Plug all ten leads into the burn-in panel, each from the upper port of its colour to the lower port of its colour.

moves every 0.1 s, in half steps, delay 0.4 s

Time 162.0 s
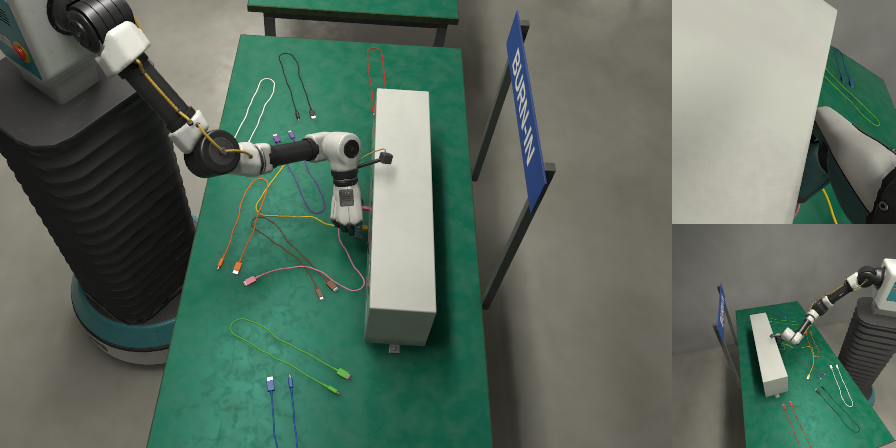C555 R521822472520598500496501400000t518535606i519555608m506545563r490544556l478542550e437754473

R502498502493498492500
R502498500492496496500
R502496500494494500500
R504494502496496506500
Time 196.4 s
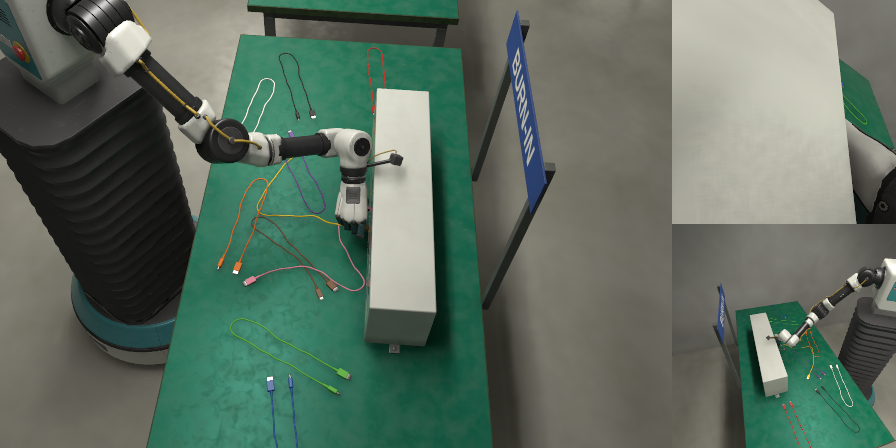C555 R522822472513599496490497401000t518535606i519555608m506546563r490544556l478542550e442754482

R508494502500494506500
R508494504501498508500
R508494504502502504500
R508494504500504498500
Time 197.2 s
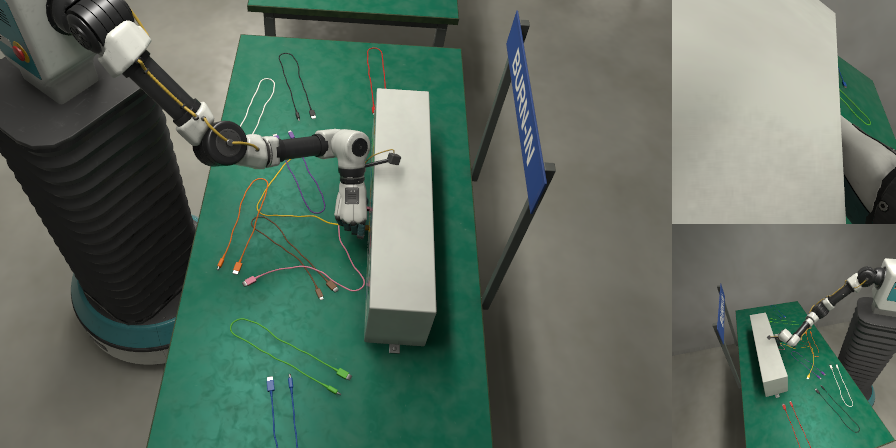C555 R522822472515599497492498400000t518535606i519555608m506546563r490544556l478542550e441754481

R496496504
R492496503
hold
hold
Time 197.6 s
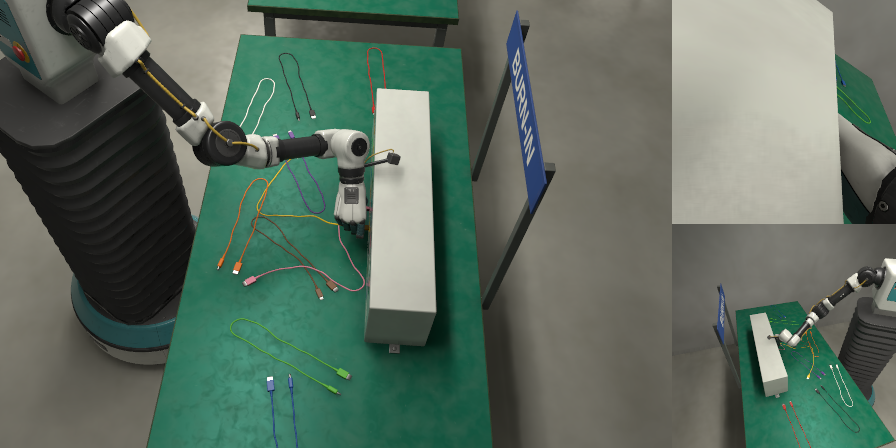C555 R522822472516599496491498400000t518535606i519555608m506546563r490544556l478542550e440754481

hold
R498496504
R500496504t503519490i505479485
Rt501506497i502492496
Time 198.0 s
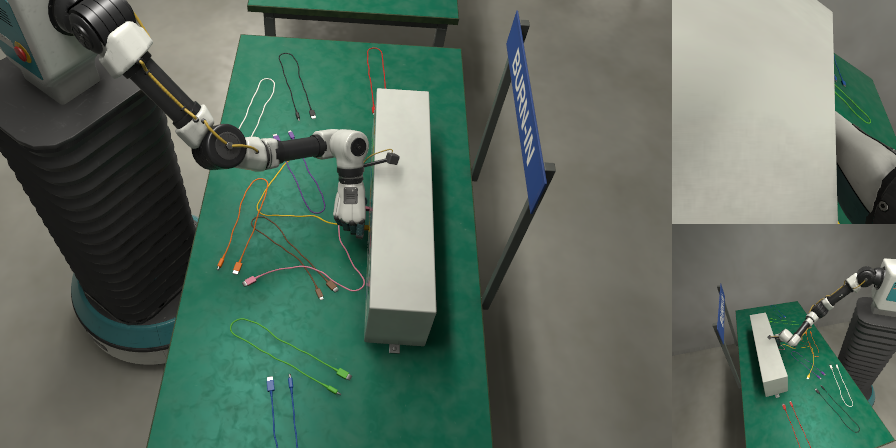C555 R522822472516599496491498400000t519535606i519555608m506546563r490544556l478542550e440754479

Rt500499500i500501500
Rt500497499i499502499
R500498502t500495499i499504499
Rt499492500i498508499m500499505r500498504l500500503
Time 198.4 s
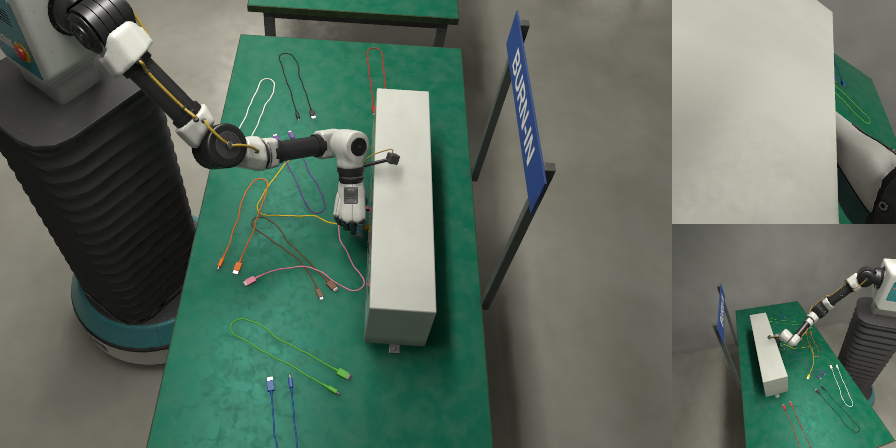C555 R522822472516599496491498400001t519535606i519555608m506546563r490544556l478542550e440754479

Rt499495500i499509499m500498507r500497506l500499504
Rt499500501i499505500m500498507r500496505l501497506
R496492500t499501500i500503500m500500506r500499505l501498503
R488480501m500500505r500500504l501498504
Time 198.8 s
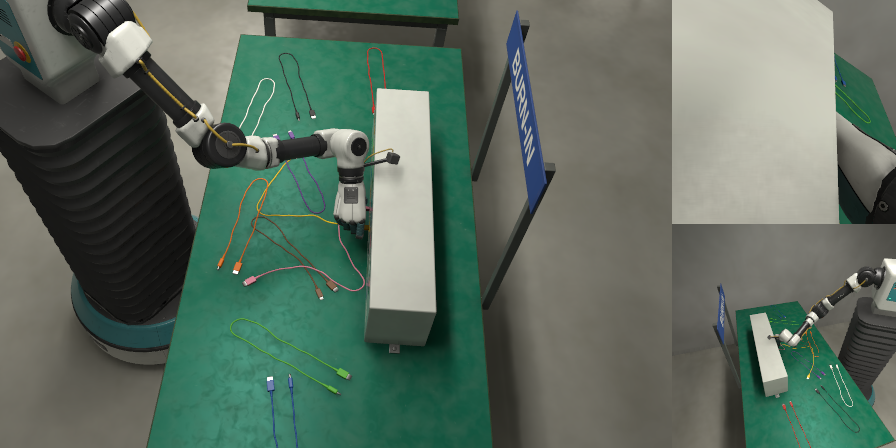C555 R522822472516599497491498400007t519531606i519559608m506546563r490544556l478542550e440754479

R478468501t499499500
R458462501502496502500r500500502
R444462505t499496500i499503500r500500502l500500502
R441476512502498496500
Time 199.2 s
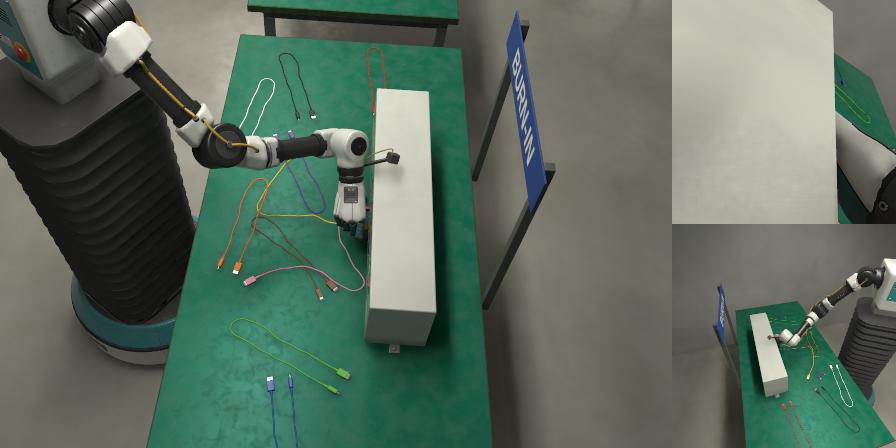C555 R522822473516599497491498400012t518528606i518566607m506544572r490540563l478540556e440754479

R453492521503500488500
R474508524501502486500i500501500
R495514522499504486500
R503512514
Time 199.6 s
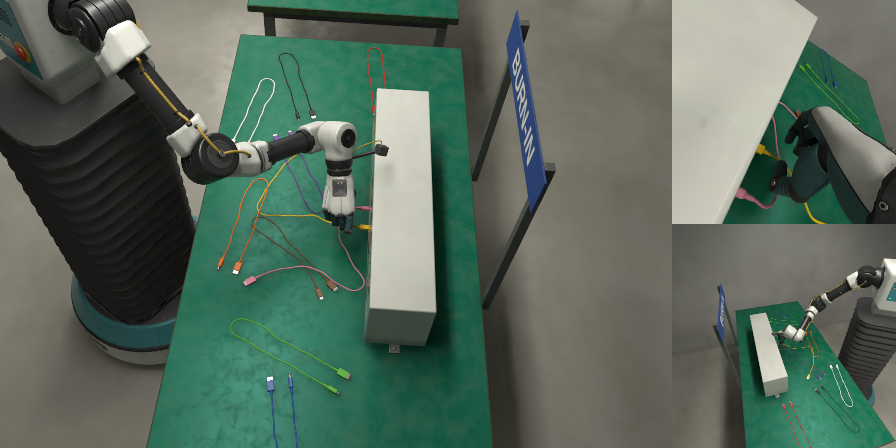C555 R513815473516599497493499400016t517526606i517569608m506544574r490540566l478539559e437750466

hold
R500498502500500498500
hold
hold
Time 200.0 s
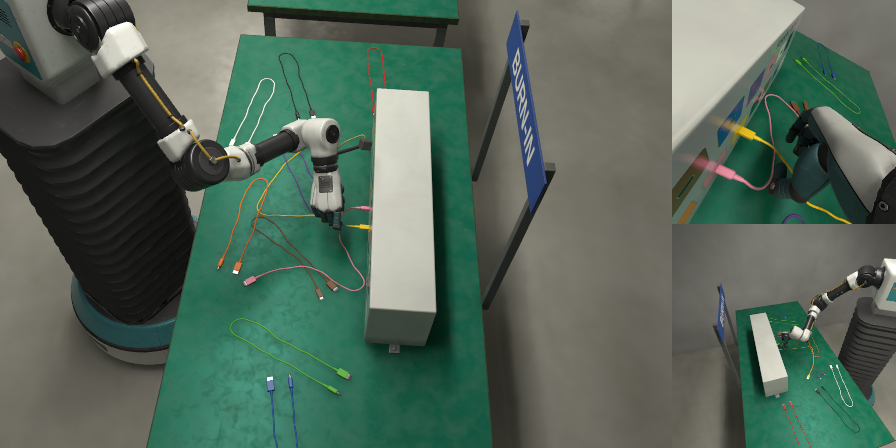C555 R509817477525597498491500400018t517524606i517570608m506544574r490540566l478539560e432751463

B501500496
B503502485
B505504469
B508505454
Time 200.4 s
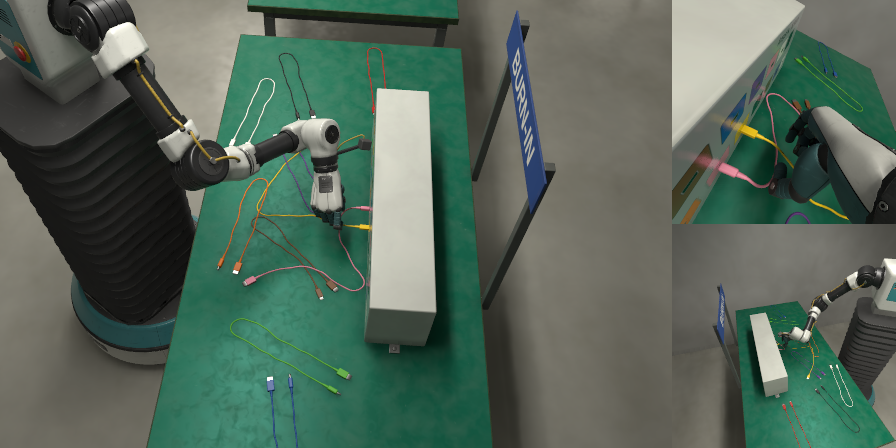C555 R510817478526596498491500400018t517524606i517570608m506544574r490540566l478539560e432752464

B510506442
B512507434
B512507430
R500496502 B512507432
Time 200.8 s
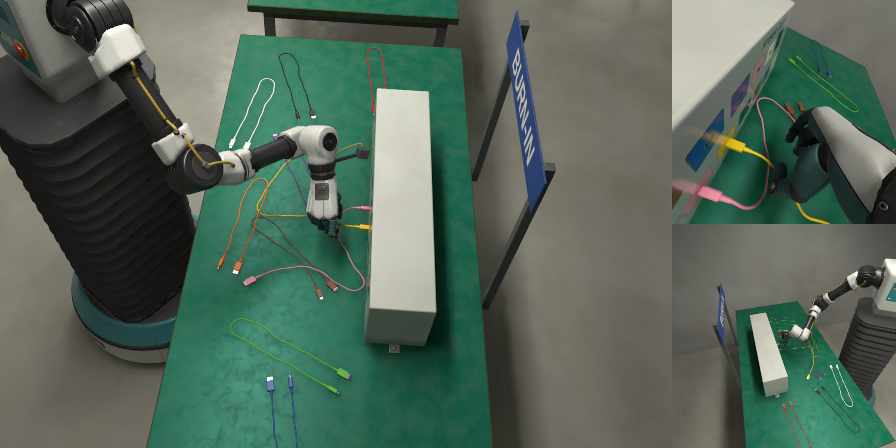C555 R506817469526596496485500401018t517524606i517570608m506544574r490540566l478539560e429752462

B511507436
B510506445
B507504458
B504503474
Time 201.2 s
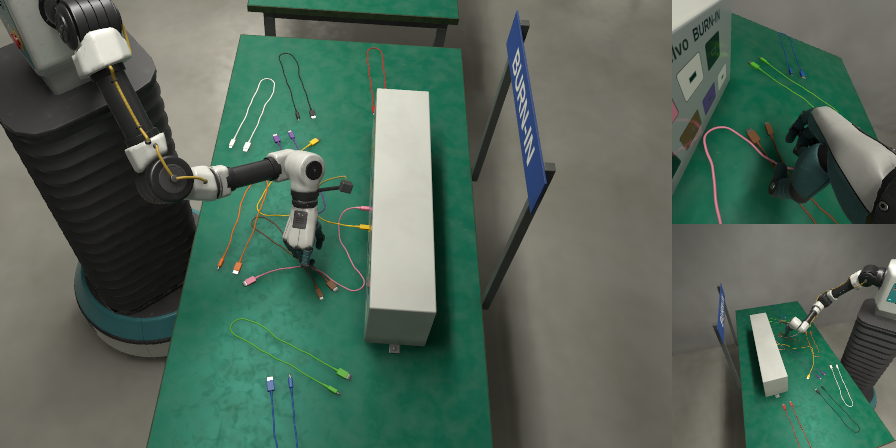C555 R492817446525596491466500406018t517524606i517570608m506544574r490540566l478539560e415752454

hold
hold
hold
hold
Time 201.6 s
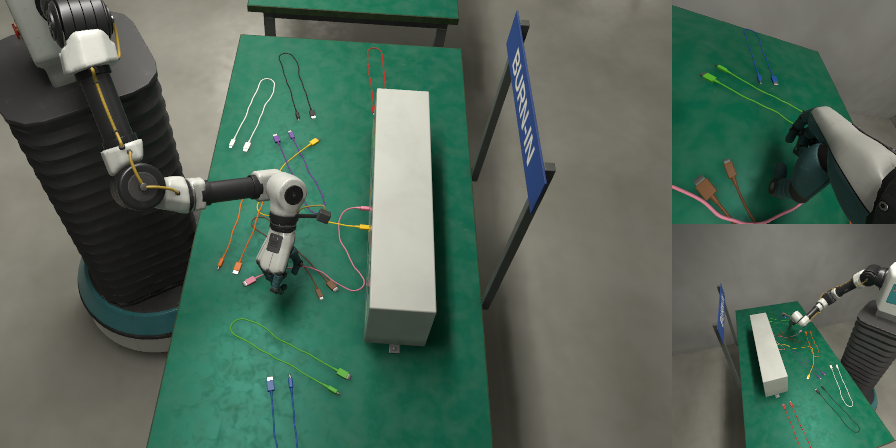C555 R480817431524596488453500412018t517524606i517570608m506544574r490540566l478539560e403752449

hold
R509504514495502493500
R522512524491504486500
R533522537488508479500
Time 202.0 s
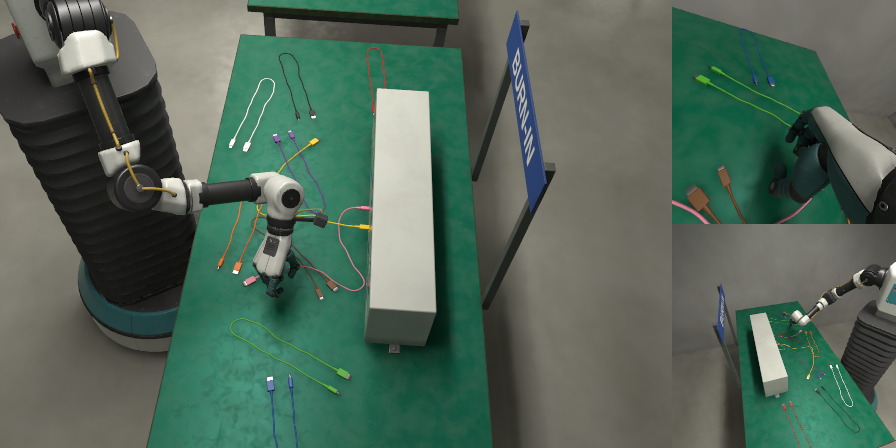C555 R478817429523596487451500413018t517524606i517570608m506544574r490540566l478539560e401752448

R539526541485510476500
R534524539486508480500
R524516530490504485500
R512506515495502491500
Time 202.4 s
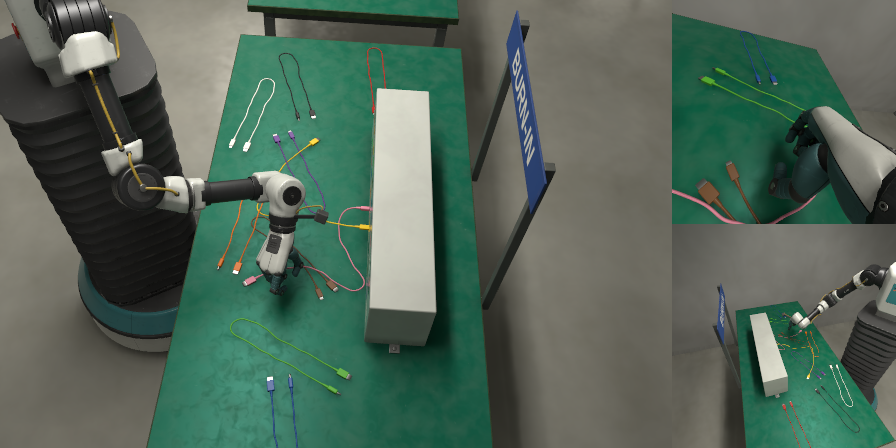C555 R481819432529594483449500414018t517524606i517570608m506544574r490540566l478539560e401756452

R504500505
hold
hold
hold
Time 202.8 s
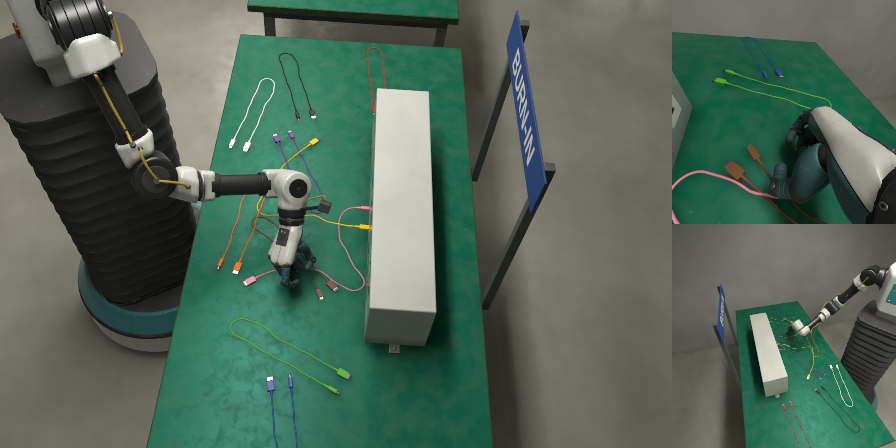C555 R488824438539588474445500416018t517524606i517570608m506544574r490540566l478539560e404764467

hold
R498496501
hold
hold
R498498501
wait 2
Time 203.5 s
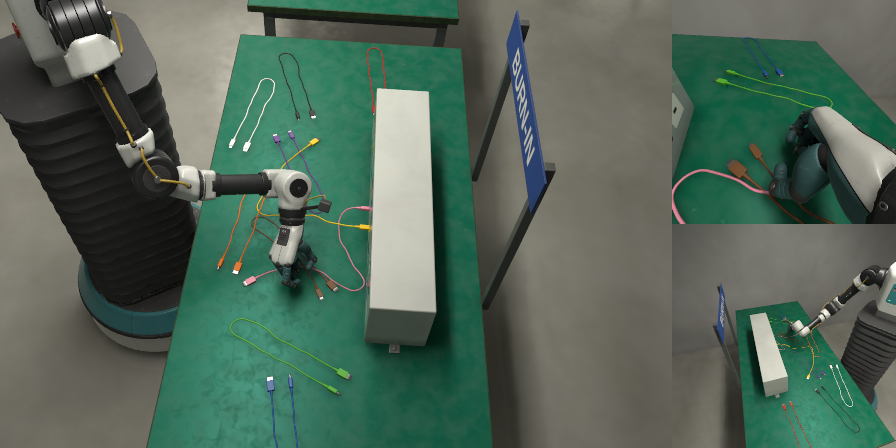C555 R488824438540588474445500416018t517524606i517570608m506544574r490540566l478539560e405764468

R519510487500498500500t500502499i500498499
R539524473499496498500t501508498i501492497m500500498r500500498l501500498
R545532471499496498500t501504499i501496499m499500500r500500499l501500500
R537532478t501513496i502488495m500500498r500500498l501500498
R519530489500498500500t500501500i500498500m500500501r500500501l500500501
R505524496t501509497i502490497m500500498r500500498l500500498
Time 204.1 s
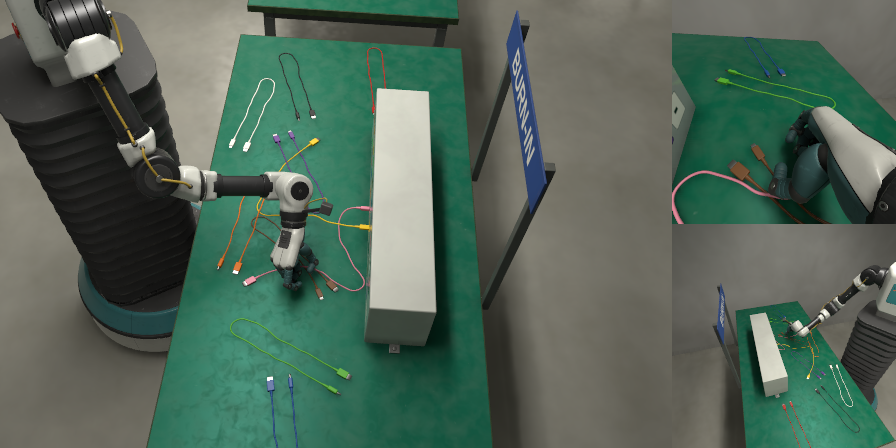C555 R490825436540588474446500416017t517525606i517569607m506544574r490540566l478539560e406764468

R496514501t500493504i499507504m500500502r500500501l500500501
R494512502t498491505
Rt497488506i498509504
Rt496488506
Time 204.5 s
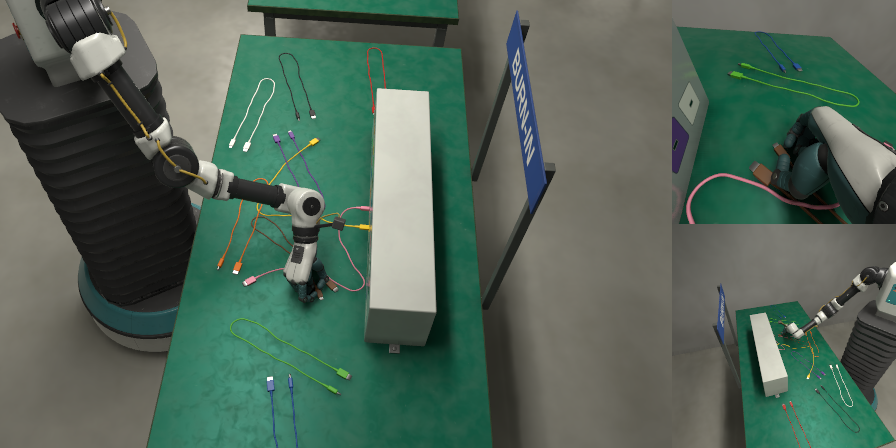C555 R497832432541588475447500415002t518534603i519560604m506543573r490540565l479539558e415763475

Rt495489505i500501500
R497508503t495491504
R494504500t497496501i500499500
R492502495t499506499i501493498m500500498r500500498l500500499
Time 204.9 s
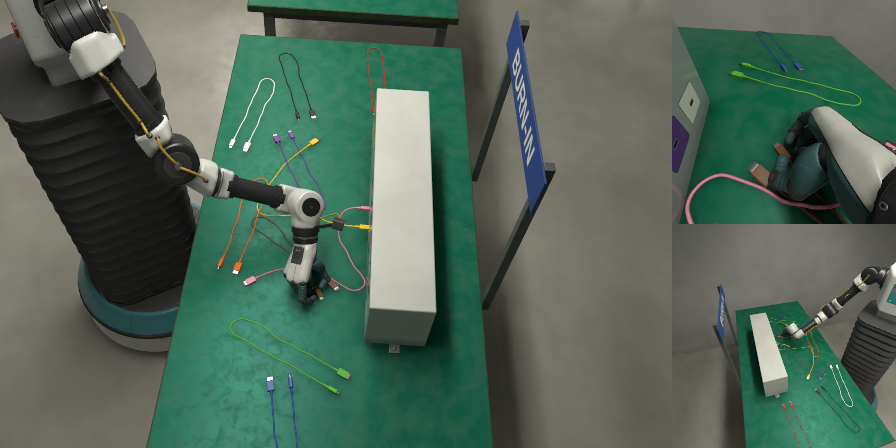C555 R497832431542587475447500415008t520532603i518566608m506543574r490540566l479539559e416763476

R488504492t500515494i502486493m500500497r500500497l500500497
R487504488t501522491i503483491m500500497l501500497
Rt499497502i499507503m500500502r500500502l500500501
R492500496t498493503i498510505m500500502r500500502l500500502
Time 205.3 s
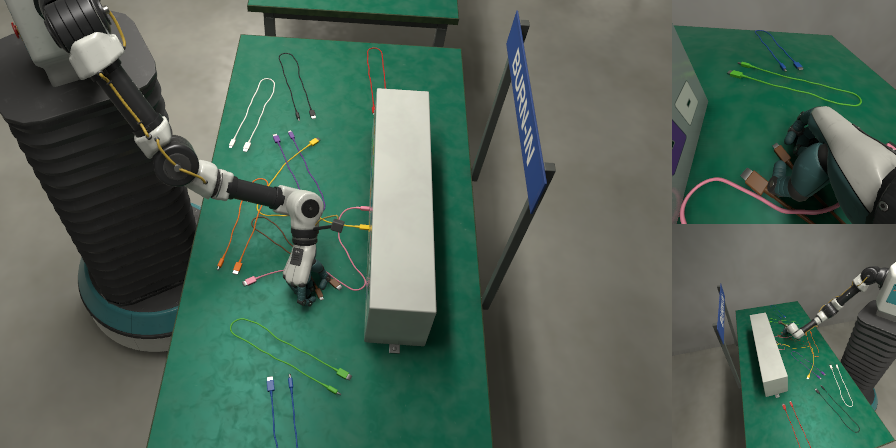C555 R497833431542587475447501415015t518525606i518566607m506543574r490540566l479539559e416763476

Rt498492503i498512505m500500502r500500502
Rt498492503m500500501r500500501l500500501
Rt498494503
Rt499501501i500497501
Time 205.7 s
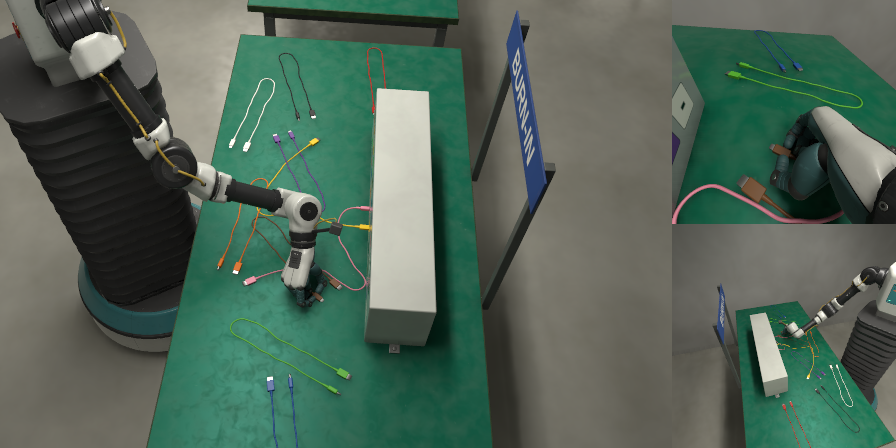C555 R496833429541588475448501415003t519533604i519558604m506543572r490540564l479539557e415763474

hold
Rt499503500i500495500
Rt500504500i501495500
Rt500504500i501495500
Ri500495500
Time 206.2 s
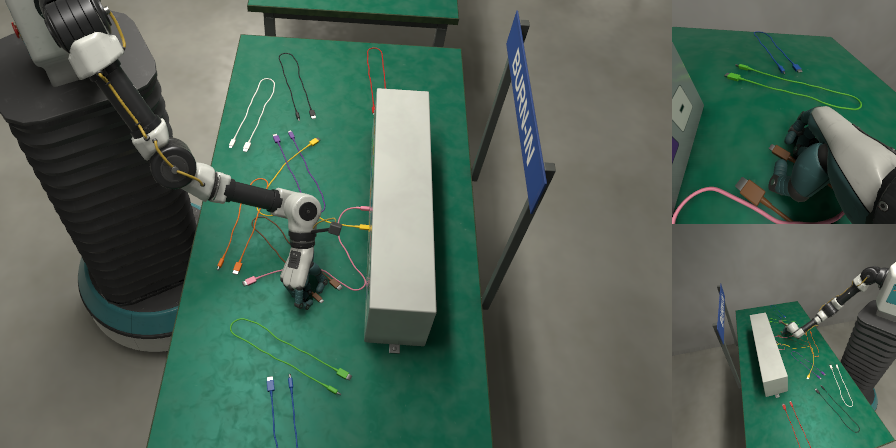C555 R495833429541587475447500415013t518527606i517567608m506543574r490540566l478539559e414763474

Rt499503500i500496500
Ri500496501
Rt499503501i500496501
Rt499503499i500497499
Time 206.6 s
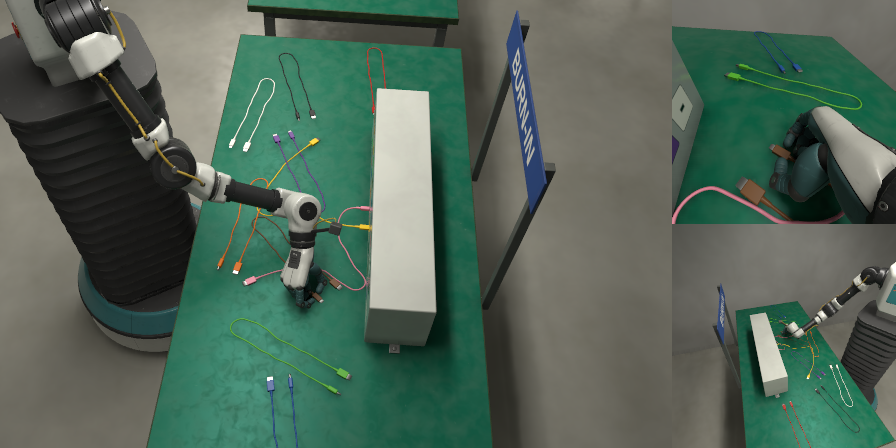C555 R495833429541587475448500415008t518530606i518562607m506543574r490540566l478539559e414763474

Rt501514493i503488492m500500497r500501498l501500498
Rt503523485i505480484r500500497
R497496503t503525483i505478482m500500497l501501497
R497482503t503526483i506476482m500500497r500500497
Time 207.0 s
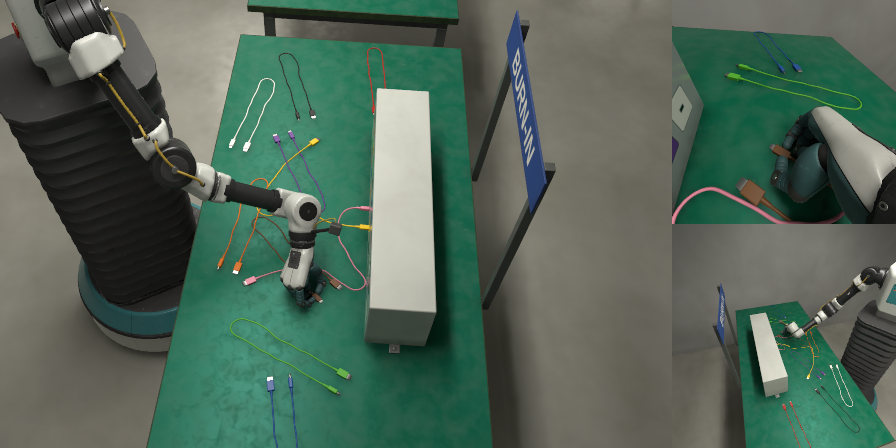C555 R495833429541587475447500415003t518532606i518558608m506543574r490540566l478539559e414763474

R493466492t503527482m500500497r500500497l501500498
R486456475500498500500t503523485i505478484m500500497r500500497l500500498
R474466448500494500500t502519488i504481487m500500497r500500497l500500498
R464486420500492500500t502515491i503485490m500500497l500500498
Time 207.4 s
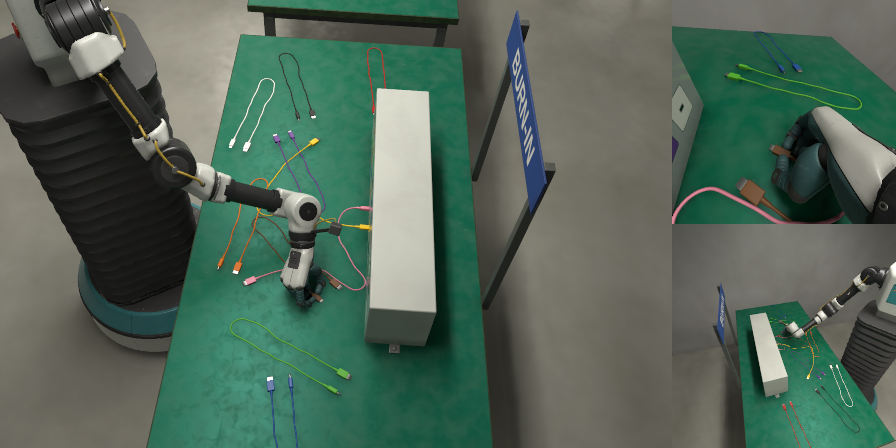C555 R495833429541588475447500415002t518534606i519557607m506543572r490540564l479539557e414763474

R454504400500492500500t502512493i503487492m500500497r500501497l500501498
R453510396500492500500m500500497l500501498
R459508406500492500500
R467504429499494498500t501514492i503486491m500501498r500501498l500501498
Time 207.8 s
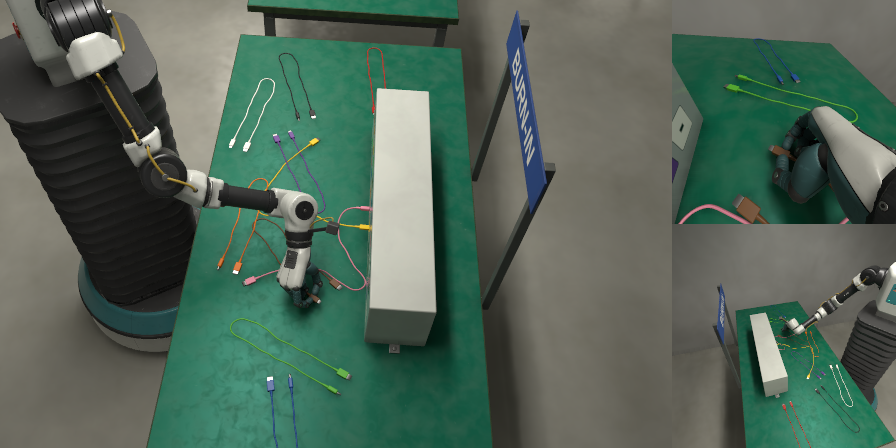C555 R493827424541588475449500414001t518534607i518557608m507543568r490540560l479540555e409761464

R480500456500496500500
R489496483498498501500t501513493i503487492m500501499l500501499
R497496499m500501499r499502499
hold
